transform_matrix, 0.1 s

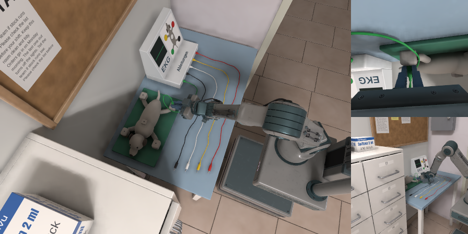R 654 35 63, 87 -4 -49, 4 100 0, 11. Base. Camera 431 457 1022, 18 -35 -92, -92 -40 -3
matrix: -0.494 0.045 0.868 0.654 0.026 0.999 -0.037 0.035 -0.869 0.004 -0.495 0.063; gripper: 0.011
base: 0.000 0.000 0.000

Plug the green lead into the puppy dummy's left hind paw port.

matrix: -0.493 0.044 0.869 0.653 0.025 0.999 -0.037 0.036 -0.870 0.004 -0.493 0.064; gripper: 0.028
